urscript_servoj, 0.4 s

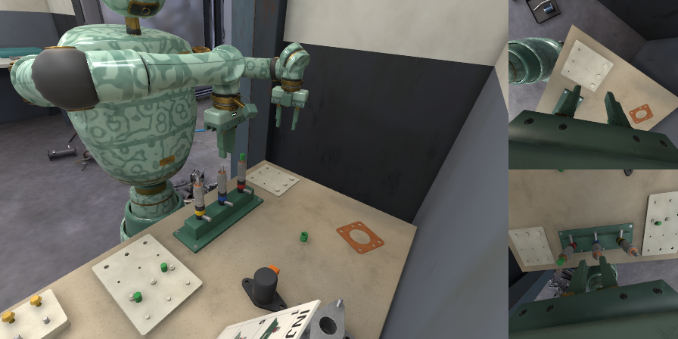R joints 110 11 -92 98 -113 107 -135, 429 14 236, 0 1 -100, 12 -99 -1, 23. L joints 87 64 -65 117 141 -133 -151, 429 306 232, 0 -1 -100, 95 31 0, 45. Torso joints 306. Base. Camera 843 -406 543, -52 68 -52, 77 63 6
servoj([1.9184, 0.1937, -1.6088, 1.7018, -1.9724, 1.8632, -2.3516]) # right
rq_move(201) # right
servoj([1.5111, 1.1086, -1.1326, 2.0370, 2.4532, -2.3146, -2.6322]) # left
rq_move(151) # left
set_torso([0.306])
set_base([0.000, 0.000, 0.0000])

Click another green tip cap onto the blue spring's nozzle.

servoj([1.9462, 0.4998, -1.6829, 1.8884, -1.9542, 1.8229, -2.5984]) # right
set_base([0.000, 0.000, 0.0002])
